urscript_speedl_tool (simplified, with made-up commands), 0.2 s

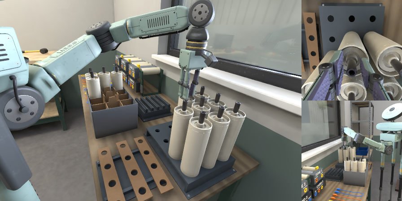R 146 196 481, 0 100 0, 89 0 45, 28. Base. Camera 403, 2 44 90, 100 -5 0

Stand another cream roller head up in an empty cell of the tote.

speedl(in_tool([0.000, 0.000, 0.002, 0.00, 0.00, 0.00]), a=5)
rq_move(255)
set_base([0.000, 0.000, 0.00])
